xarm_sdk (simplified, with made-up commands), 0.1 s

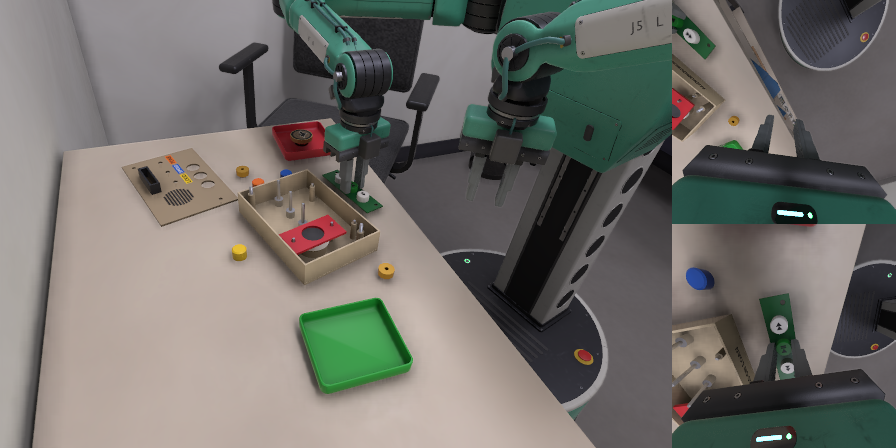R 456 -156 24, 1 1 -100, -100 -4 -1, 22. L 400 84 133, 0 0 -100, -65 76 0, 30. Base. Camera 902 397 506, -46 -62 -63, -83 56 6
right.set_servo_cartesian([456.3, -156.4, 24.0, -179.6, 0.3, -88.0])
right.set_gripper_position(168)
left.set_servo_cartesian([400.3, 83.5, 132.6, 180.0, 0.2, -139.5])
left.set_gripper_position(231)
base.move(0.0, 0.0, 0.0)

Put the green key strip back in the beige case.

right.set_servo_cartesian([462.4, -152.2, 57.1, -179.5, 0.2, -87.9])
right.set_gripper_position(147)
left.set_servo_cartesian([400.1, 83.7, 132.7, 180.0, 0.1, -139.5])
base.move(0.0, -0.1, 0.0)
